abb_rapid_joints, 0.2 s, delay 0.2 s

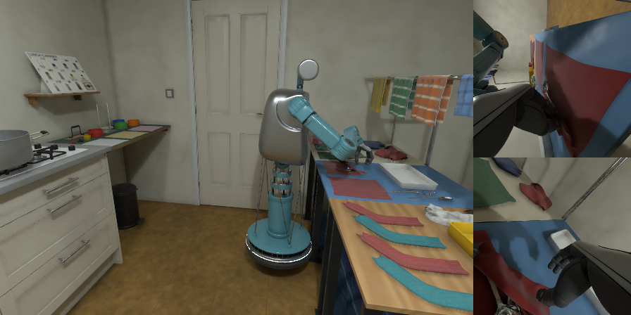R joints 57 26 -71 112 24 -80 58, 478 -40 838, 0 0 -100, 95 31 0, 44, tips 15 17 124, 21 76 125, 4 77 125. L joints 51 51 -93 130 -11 -43 8, 391 83 807, 72 0 -70, -3 100 -3, 0, tips 14 -39 125, 23 -48 125, 5 -49 125. Torso joints 279. Base. Camera 2 -1649 1322, -18 94 -29, 98 18 0
T_ROB_R: MoveAbsJ [57.4,26.3,-71.5,111.6,23.8,-80.0,57.9], vmax, fine, tool0;
T_ROB_R: g_MoveTo 44.1;
T_ROB_R: Set_thumb [15.3,17.3,123.9];
T_ROB_R: Set_index [20.8,76.2,124.9];
T_ROB_R: Set_middle [4.2,76.7,125.3];
T_ROB_L: MoveAbsJ [50.8,50.8,-93.2,130.1,-10.9,-42.7,8.0], vmax, fine, tool0;
T_ROB_L: g_MoveTo 0.0;
T_ROB_L: Set_thumb [14.5,-39.2,124.9];
T_ROB_L: Set_index [23.4,-48.4,125.1];
T_ROB_L: Set_middle [4.7,-49.3,125.0];
Set_torso [278.8];
Set_base [0.0,0.0,0.0];

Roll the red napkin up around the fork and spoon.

T_ROB_R: MoveAbsJ [58.4,26.4,-72.2,111.5,24.0,-80.4,59.3], vmax, fine, tool0;
T_ROB_R: g_MoveTo 44.4;
T_ROB_R: Set_thumb [15.4,17.0,123.9];
T_ROB_R: Set_middle [4.3,77.1,125.2];
T_ROB_L: MoveAbsJ [55.6,50.8,-93.6,130.8,-2.6,-43.0,6.4], vmax, fine, tool0;
T_ROB_L: Set_thumb [17.0,-60.6,116.6];
T_ROB_L: Set_index [19.2,-35.3,119.7];
T_ROB_L: Set_middle [4.9,-43.3,122.0];
